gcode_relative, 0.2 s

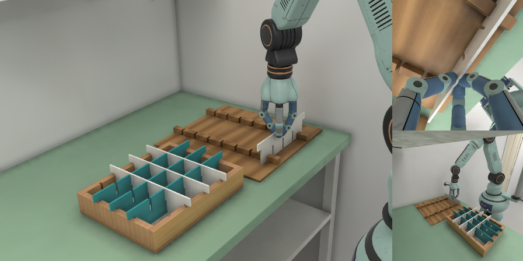R 367 -173 68, 0 0 -100, -100 -4 0, 0, tips 0 -9 146, 4 5 146, -5 5 145. Base. Camera -201 767 599, 60 -67 -43, -76 -65 -5

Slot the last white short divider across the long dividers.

G91 G1 X5.7 Y0.0 Z0.8 A0.0 B0.0 C0.0 S34.1
